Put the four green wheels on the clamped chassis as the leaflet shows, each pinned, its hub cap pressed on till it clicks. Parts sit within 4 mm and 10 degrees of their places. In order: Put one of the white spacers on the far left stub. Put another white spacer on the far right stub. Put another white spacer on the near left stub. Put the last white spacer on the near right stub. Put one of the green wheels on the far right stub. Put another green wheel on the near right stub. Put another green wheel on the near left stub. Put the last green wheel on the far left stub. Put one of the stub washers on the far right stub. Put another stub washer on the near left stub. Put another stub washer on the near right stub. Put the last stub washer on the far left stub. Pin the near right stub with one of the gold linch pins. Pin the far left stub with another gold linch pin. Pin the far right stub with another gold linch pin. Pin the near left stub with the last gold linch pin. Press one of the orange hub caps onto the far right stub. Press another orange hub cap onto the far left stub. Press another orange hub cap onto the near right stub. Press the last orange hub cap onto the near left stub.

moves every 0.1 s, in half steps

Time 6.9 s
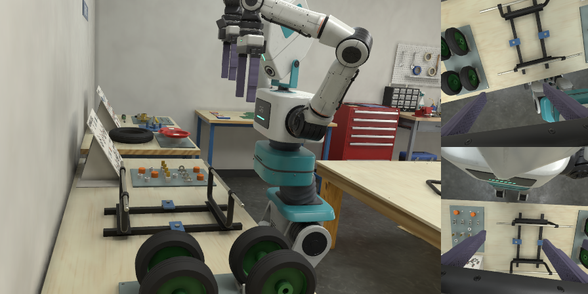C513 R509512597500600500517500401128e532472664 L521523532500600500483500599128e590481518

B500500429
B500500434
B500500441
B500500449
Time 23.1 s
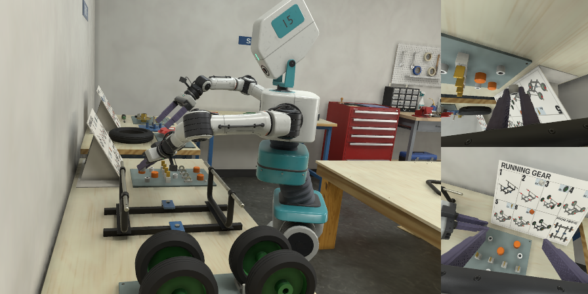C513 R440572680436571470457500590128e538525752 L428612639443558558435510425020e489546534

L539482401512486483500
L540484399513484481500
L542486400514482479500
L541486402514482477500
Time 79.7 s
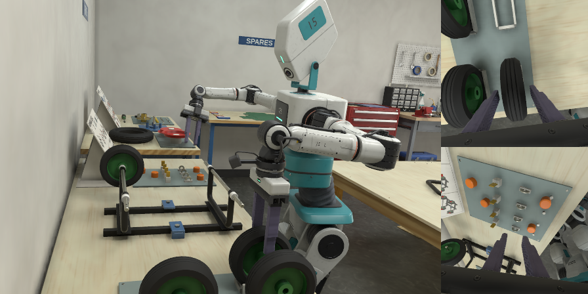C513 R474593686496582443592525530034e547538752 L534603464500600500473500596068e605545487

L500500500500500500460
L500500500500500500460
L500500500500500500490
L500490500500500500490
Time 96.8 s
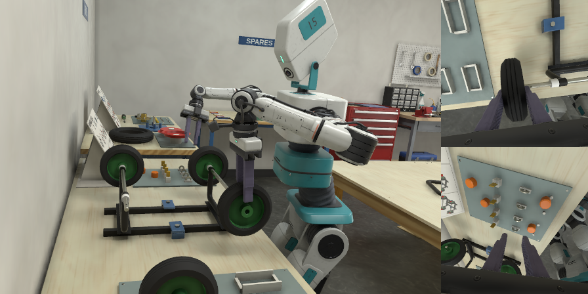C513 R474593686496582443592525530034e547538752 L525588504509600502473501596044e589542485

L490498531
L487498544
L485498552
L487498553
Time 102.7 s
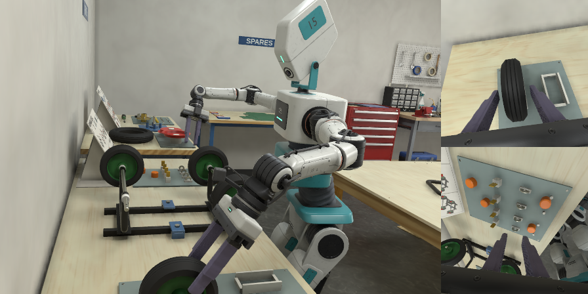C513 R474593686496582443592525530034e547538752 L493604422445582484472500596070e584546486

hold
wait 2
L500500500500500500460
L500500500500500500460
L500500500500500500460
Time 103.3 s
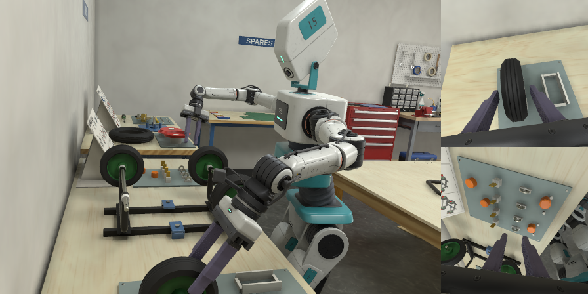C513 R474593686496582443592525530034e547538752 L493604422445582484472500596059e583546486

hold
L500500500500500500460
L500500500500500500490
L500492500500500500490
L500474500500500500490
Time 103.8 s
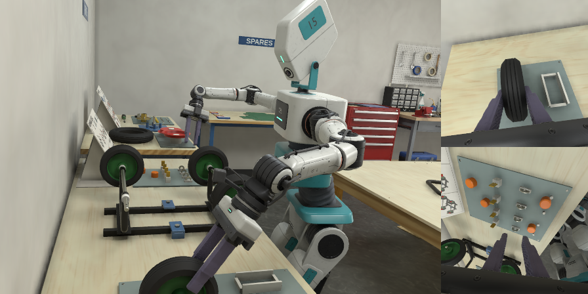C513 R474593686496582443592525530034e547538752 L493604422445582484473500596044e583546486

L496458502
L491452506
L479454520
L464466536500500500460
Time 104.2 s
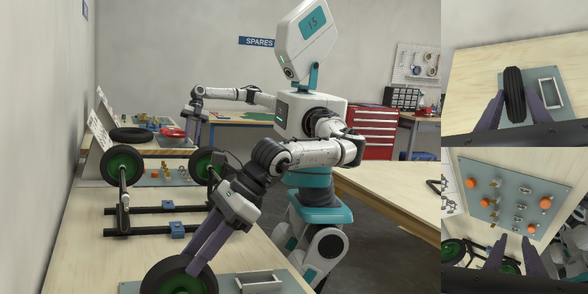C513 R474593686496582443592525530034e546538752 L492596423445582484473500596046e583544486

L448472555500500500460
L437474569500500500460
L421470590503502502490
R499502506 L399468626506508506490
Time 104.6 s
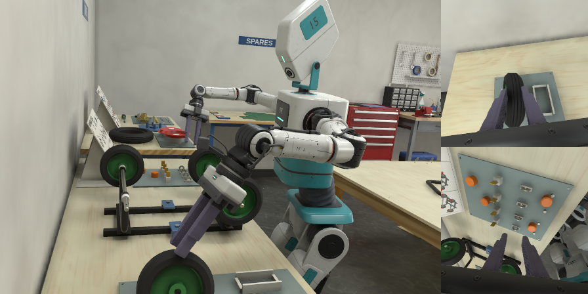C513 R474592684496583444592525530034e546538751 L484589432447583481469502595025e581544486

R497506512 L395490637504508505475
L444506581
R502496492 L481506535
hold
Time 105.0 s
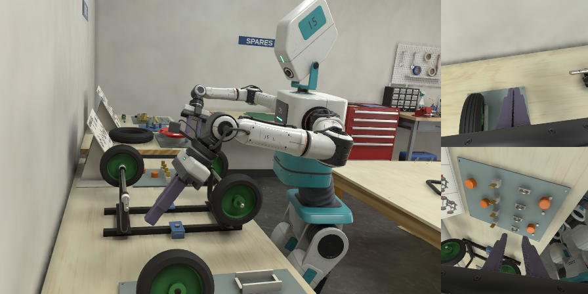C513 R474593686496582443592525529034e547538752 L467588454445582484472500596001e575545487

R498502499
hold
hold
L512494491499498497540
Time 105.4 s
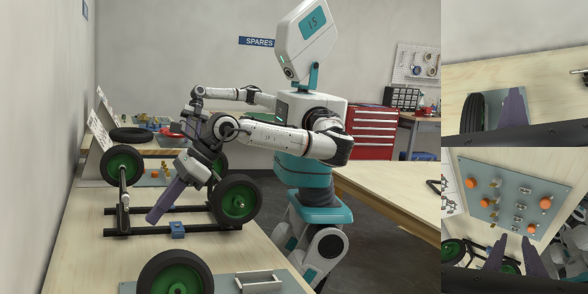C513 R474593686496582443592525530034e547538752 L468588453445582484472500596000e576545487

L526488481495498492540
L537484466489498487540
L546486455484496481540
L550490449479498478540
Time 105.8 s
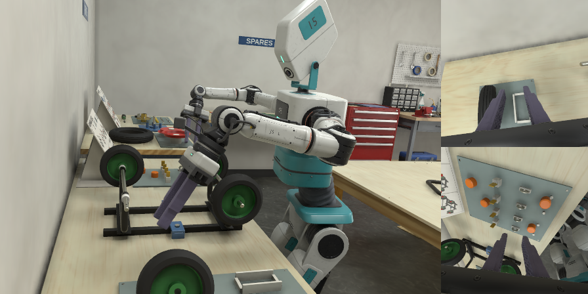C513 R474593686496582443592525530034e547538752 L476585446453585477471510595048e576543487

L552492445475500475500
L551498447479500480500
L543502453485502486500
L528512466491502492500
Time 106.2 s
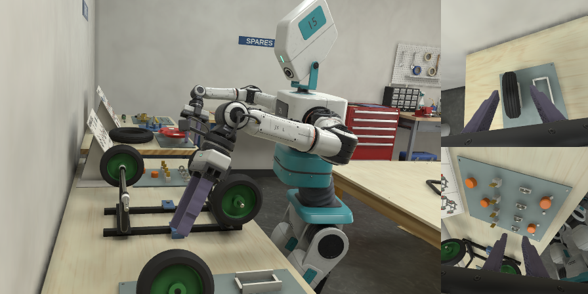C513 R474593686496582443592525530034e547538752 L486584435465587464474528592070e578543487

L513518482
L504512493
L501504498
hold
hold
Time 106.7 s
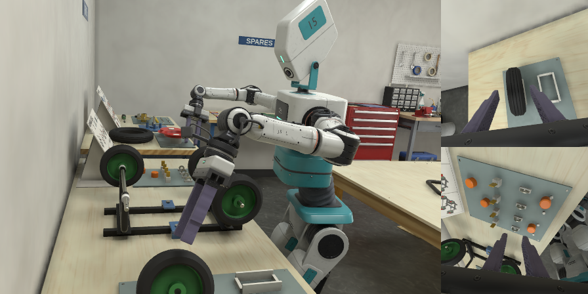C513 R474593686496582443592525530034e547538752 L488587433466586463475530592070e579543486

L500516496
L502532492
L506546487
L507554485
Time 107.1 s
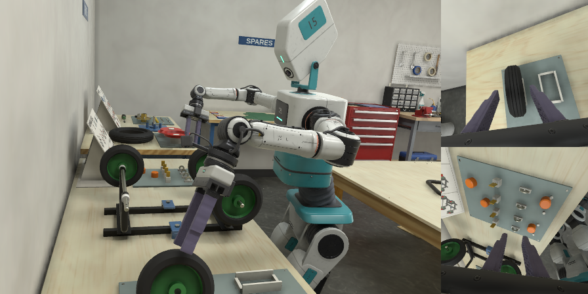C513 R474593686496582443592525530034e547538752 L489593431466586463475530592070e580544486

L504550486
L503540488
L502528492
L503518495
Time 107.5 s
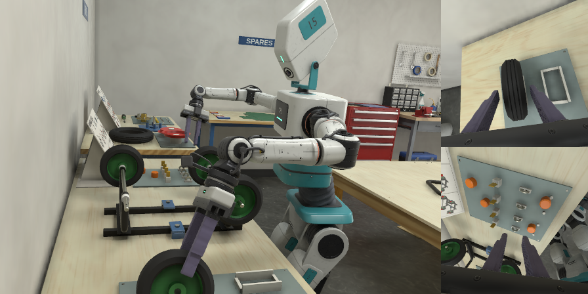C513 R474593686496582443592525530034e547538752 L489602428466587463475530592070e580546486

L502508497
L501504498
hold
hold
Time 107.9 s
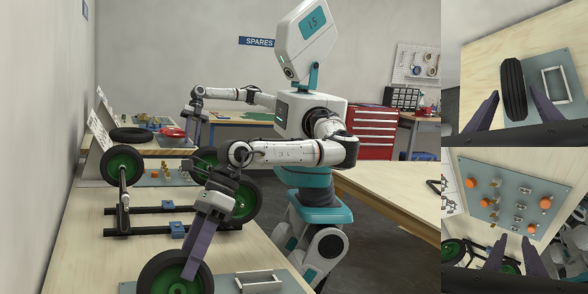C513 R474593686496582443592525530034e547538752 L490604428466586463475530592070e580546486

L500500500500500500460
L500500500500500500460
L500500500500500500460
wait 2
L500500500500500500460
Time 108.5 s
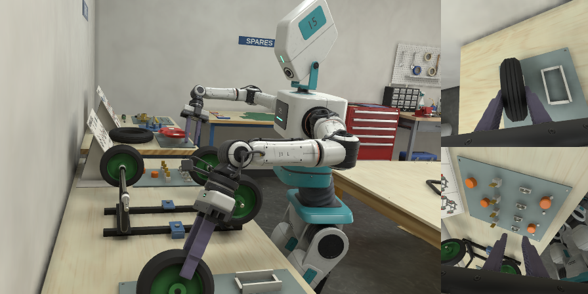C513 R474593686496582443592525530034e547538752 L490604428466587463475530592044e580546486

L500498500498500499490
L500498500498500499490
L500496500498500499490
L500482500
L499464502
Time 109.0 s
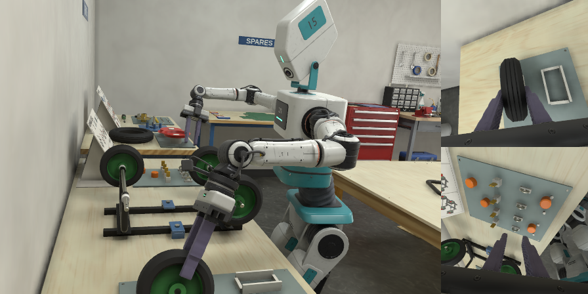C513 R474593685496582443592525530034e547538752 L490604428466587463475529592044e580546486

L494446506
L488432516496500502500
L476456539498502503500
L457476551501504505500
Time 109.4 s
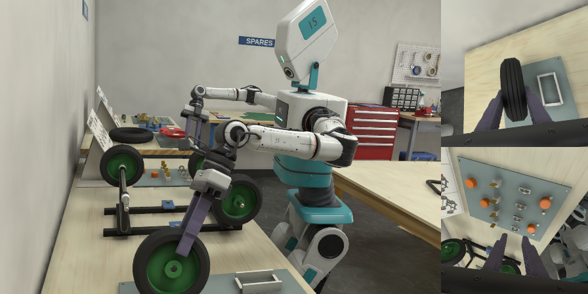C513 R474593686496582443592525529034e547538752 L485593433465586463475529592044e578545487

L439478569504504509500
L432474585507506511500e477496503
L429480593513506513500e474494505
L431488594519504514500
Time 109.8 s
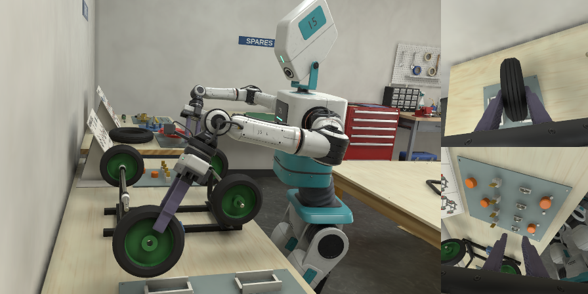C513 R474593686496582443592525530034e547538752 L471589452457586472476520595044e573544488

L434496593523500512500
L436498594525496508500
L443498585522496506500
L454496572513498506500
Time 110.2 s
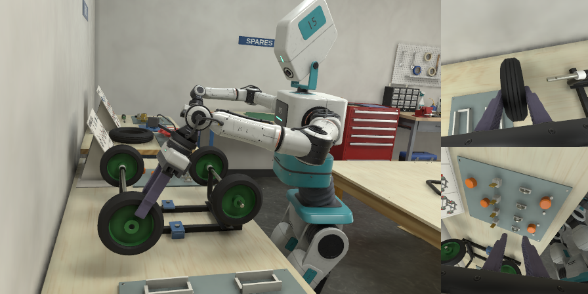C513 R474593686496582443592525530034e547538752 L457589471453587485474502596044e563545491

L471496555
L485498540502500501500
L495498520502500501500
hold
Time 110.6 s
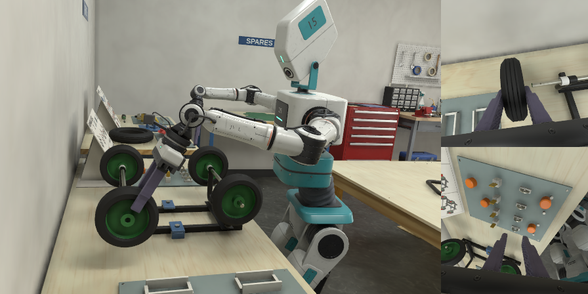C513 R474593686496582443592525530034e547538752 L454589478452587487474500596044e560546492

hold
hold
hold
L495496511
L494496522
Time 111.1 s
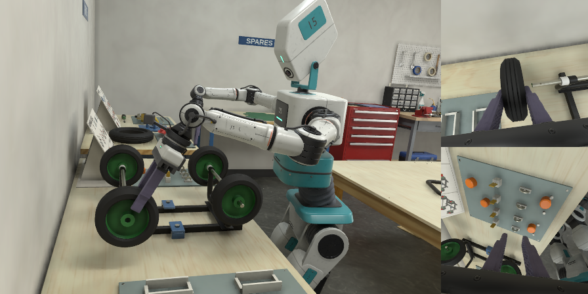C513 R474593686496582443592525530034e547538752 L454589479452587487473500596044e560546492

L493496526
L495496523
L495498520
L494498517
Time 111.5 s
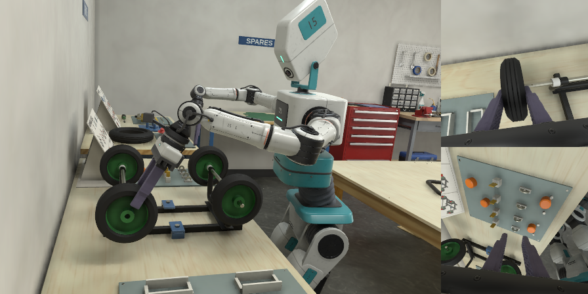C513 R474593686496582443592525530034e547538752 L452589484452587487474500596044e558546493

L495496516e497494501
L497496517e500494500
L497496517e500500500
Le501496498
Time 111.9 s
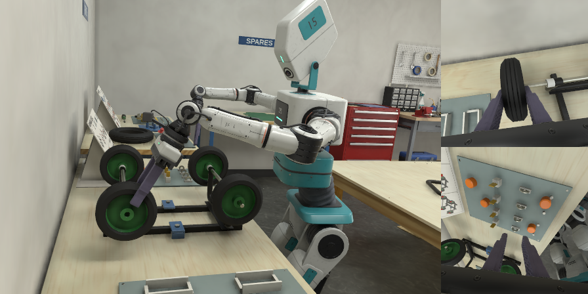C513 R474593686496582443592525529034e547538752 L452589487452587487474500596044e558546493

hold
hold
L495496516
L491496534
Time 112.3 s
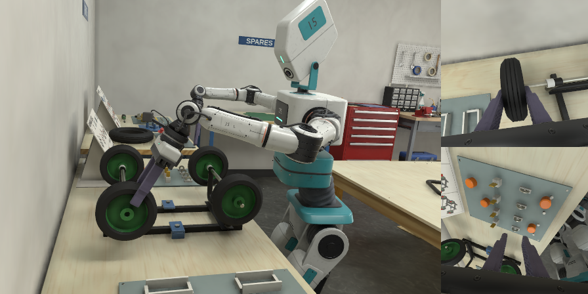C513 R474593686496582443592525530034e547539752 L451589488452587487473500596044e557545493

L486496550
L486498554
L488498547
L493496531
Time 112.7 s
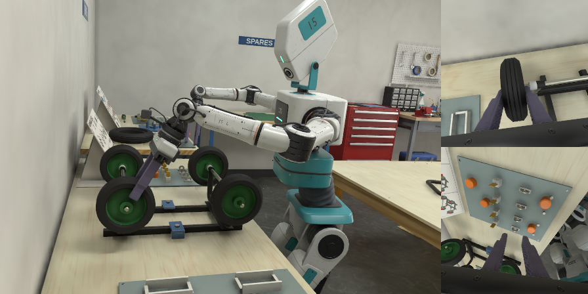C513 R474593686496582443592525530034e547539752 L448589498452587487473500596044e554545495

L494496522
L494496517501500503500
L497498512
hold
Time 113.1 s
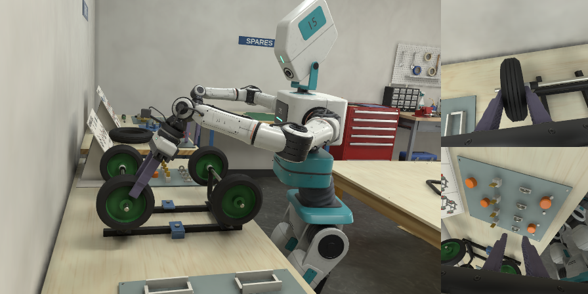C513 R474593686496582443592525530034e546539752 L447589501452587486473500596044e552546496

hold
hold
L498498503500502500526
hold
hold
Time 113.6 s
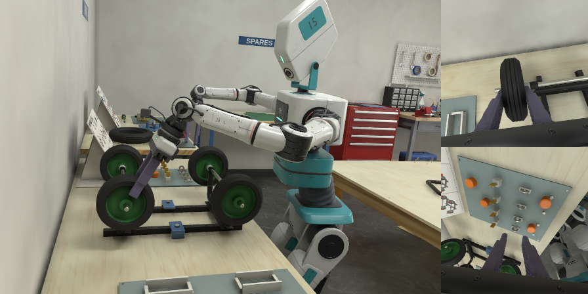C513 R474593686496582443592525530034e547539752 L447589502452587486473500596050e552545496

hold
hold
hold
R497506505501500498500 L506494501
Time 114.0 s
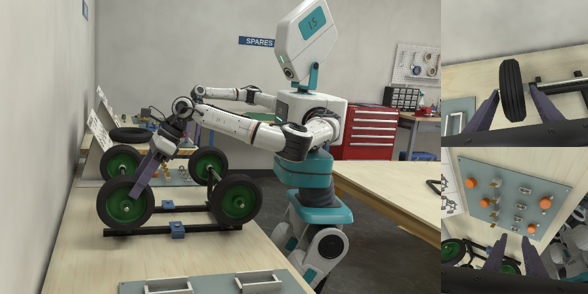C513 R474593686496582443592525530034e547539752 L447589502452587487474500597070e552545496

R492520514504500498500 L514480504
R484536523510502495500 L520464505
R479550531518504490500 L526452507
R474558538524506487500 L529452518
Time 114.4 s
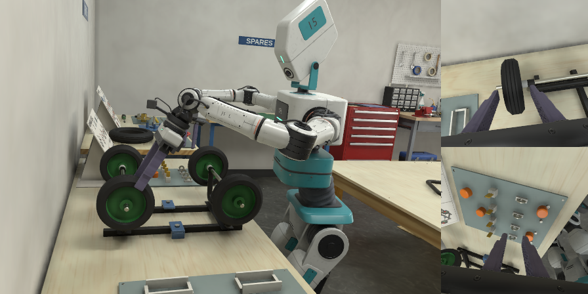C513 R471600691499586450594518530034e542539749 L451582503451586487474500597070e555544495

R473562540527506486500 L527460533498504496500
R476564539527506486500e454496465 L526474553495510492500
R475566537523506489500 L523488577492518490500e482484510
R478554529516504493500 L521502592491528488500
